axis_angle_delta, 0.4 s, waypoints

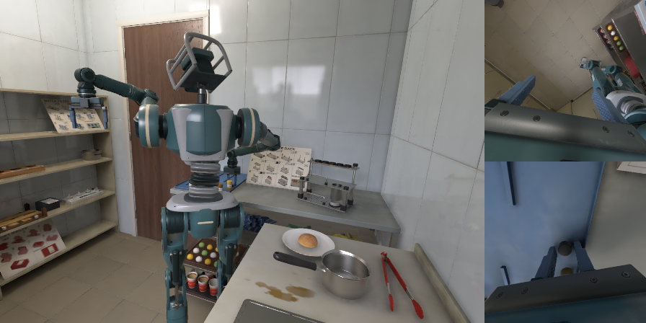R 470 -237 22, 0 0 -100, -27 -96 0, 34. L 154 472 425, 0 0 -100, 0 -100 0, 110. Base. Camera -1030 92 519, 94 -25 -22, -25 -97 3

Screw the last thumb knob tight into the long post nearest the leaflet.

right position: 0.1 0.0 -0.4; rotation: 0.45 -0.88 -0.17 0.2
left position: 0.0 0.0 0.0
base: 0.0 0.0 0.0
